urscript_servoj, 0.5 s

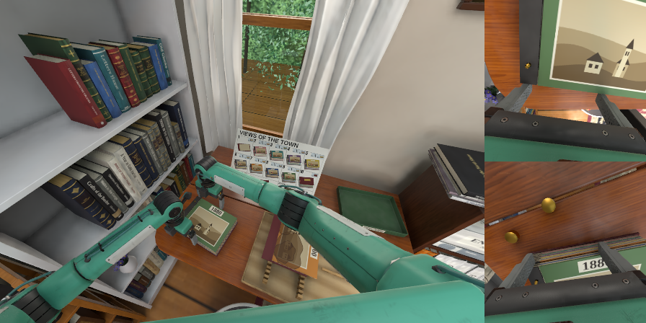R joints 51 -5 -66 53 -131 88 -93, 610 104 47, -10 1 -99, -58 -81 5, 110. L joints 25 36 -50 107 44 -96 15, 465 211 47, -4 -3 -100, -58 -81 5, 110. Torso joints 738. Base. Head -6 45. Camera 138 22 775, 70 -9 -71, -10 -99 2
servoj([0.8982, -0.0840, -1.1469, 0.9312, -2.2781, 1.5306, -1.6296]) # right
rq_move(1) # right
servoj([0.4321, 0.6239, -0.8694, 1.8693, 0.7603, -1.6784, 0.2563]) # left
rq_move(0) # left
set_torso([0.738])
set_base([0.000, 0.000, 0.0000])
set_head([-0.1038, 0.7870])

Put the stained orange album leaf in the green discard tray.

servoj([0.9050, -0.0806, -1.1352, 0.9215, -2.2508, 1.5285, -1.6550]) # right
rq_move(0) # right
servoj([0.4184, 0.6424, -0.8581, 1.9047, 0.7519, -1.6615, 0.2688]) # left
set_base([0.000, 0.000, -0.0002])
set_head([-0.1053, 0.7900])
